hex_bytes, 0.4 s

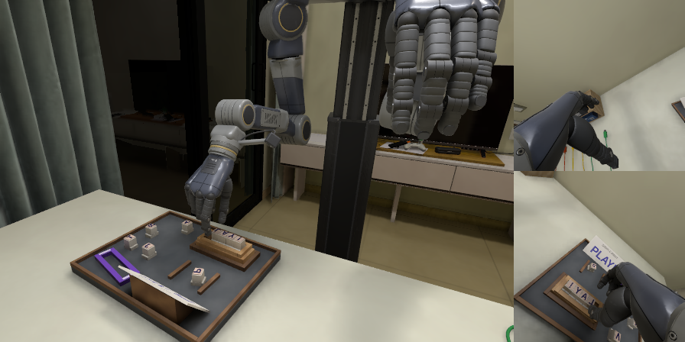R -80 311 529, 0 100 1, -43 0 -90, 22, tips 15 22 124, 15 73 126, 6 43 70, -10 41 62, -22 40 55. L 146 41 297, 0 100 0, 31 0 95, 96, tips 15 12 123, 21 -106 124, 4 -106 125, -13 -107 122, -28 -104 102. Base. Camera 395, 1 34 94, 100 -2 0

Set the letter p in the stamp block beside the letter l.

8248B47E47EF80B470C5B8008008008008008008018008218017FA81780C7F283B800800800800800800000800800800800800800800800800800800800800800800800800800
